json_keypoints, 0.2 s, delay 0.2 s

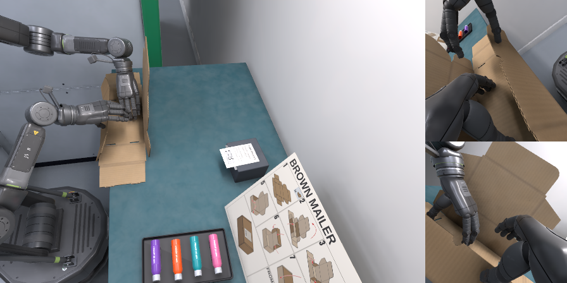R 418 68 944, 40 22 -89, 88 17 44, 77, tips 15 4 126, 21 96 126, 4 96 126, -13 96 122, -28 97 106. L 458 188 875, 1 -2 -100, -3 100 -2, 96, tips 17 9 122, 21 -106 124, 5 -107 125, -13 -107 121, -28 -103 103. Base. Camera 550 -612 1671, 20 58 -79, 97 -21 9
{"right": {"points": [369.6, 42.0, 1050.9, 374.9, 60.3, 922.8, 460.5, 76.4, 965.4], "thumb": [14.7, 4.0, 125.7], "index": [21.3, 95.8, 125.6], "middle": [4.1, 96.1, 125.6], "ring": [-12.6, 95.7, 121.6], "little": [-27.6, 96.9, 106.1]}, "left": {"points": [457.1, 190.8, 995.3, 456.7, 246.1, 874.0, 460.1, 130.2, 876.6], "thumb": [16.9, 9.1, 122.4], "index": [21.3, -105.8, 123.8], "middle": [4.9, -106.5, 125.0], "ring": [-12.7, -107.4, 121.5], "little": [-27.6, -103.3, 102.8]}, "base": [0.0, 0.0, 0.000]}

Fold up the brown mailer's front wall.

{"right": {"points": [312.3, 31.0, 1048.2, 332.3, 56.5, 919.0, 418.7, 85.9, 990.0], "thumb": [15.2, -11.9, 123.2], "index": [21.2, 104.9, 124.6], "middle": [4.1, 105.9, 125.5], "ring": [-12.6, 106.7, 121.6], "little": [-27.7, 104.1, 102.7]}, "left": {"points": [455.2, 189.2, 986.7, 453.8, 247.5, 866.8, 456.9, 131.5, 866.5], "thumb": [16.5, 7.7, 123.2], "index": [21.3, -105.7, 123.8], "middle": [6.2, -102.4, 126.4], "ring": [-12.8, -107.2, 121.3], "little": [-28.1, -104.1, 101.9]}}
